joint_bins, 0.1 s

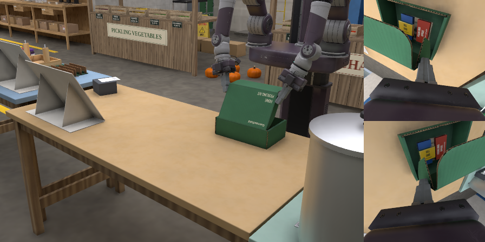R joints 2 28 25 113 96 22 -93, 443 -117 188, 28 37 -89, -3 93 38, 0. L joints 4 17 42 103 86 22 -84, 439 134 188, 28 -36 -89, 0 93 -37, 0. Torso joints 787. Base. Camera 1780 775 662, -71 -61 -36, -65 76 0

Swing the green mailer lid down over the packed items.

129 128 134 135 167 139 84 1 129 116 151 125 163 132 91 1 127 128 128 128
